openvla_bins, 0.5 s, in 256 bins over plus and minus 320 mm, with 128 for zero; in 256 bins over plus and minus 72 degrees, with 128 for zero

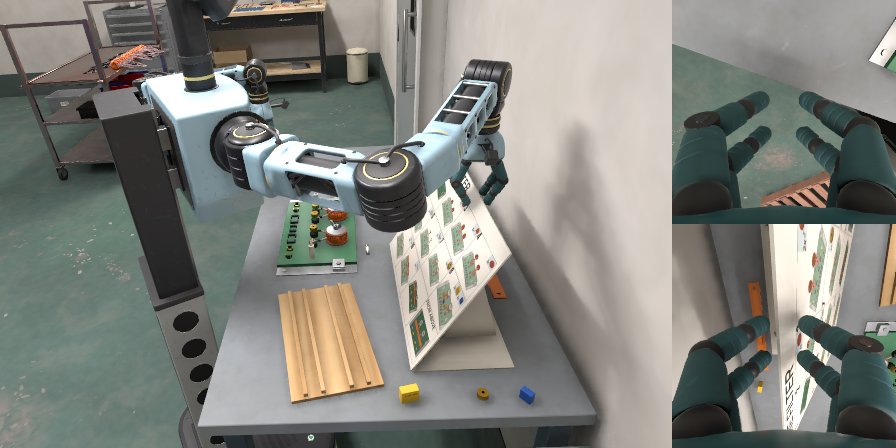R 272 -59 928, 6 85 53, -100 4 5, 24, tips 19 -20 131, 19 20 131, -19 20 131, -19 -20 131. L -226 -261 1520, 5 85 53, 33 48 -81, 25, tips 19 20 131, 19 -20 131, -19 -20 131, -19 20 131. Base. Camera 713, -6 -85 -53

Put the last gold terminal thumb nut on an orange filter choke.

127 115 120 128 128 128 67 128 127 128 128 129 128 128 129 128 128 127 128 128 128 128 128 128 128 56 128 128 128 128 128 128 128 128 128 128 128 128 128 128 128
